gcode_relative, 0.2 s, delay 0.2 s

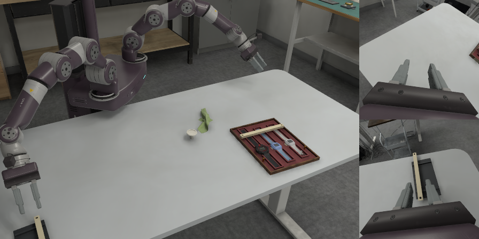R 109 -811 89, 49 -54 -68, -74 -67 0, 35. L 705 277 114, 71 -16 -69, -21 -98 1, 50. Base. Camera 697 -1378 869, -20 80 -56, 97 25 1

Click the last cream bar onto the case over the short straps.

T1 G91 G1 X28.1 Y-26.9 Z-15.6 A0.2 B-0.4 C0.1 S25.8
T2 G91 G1 X0.4 Y-0.5 Z-0.2
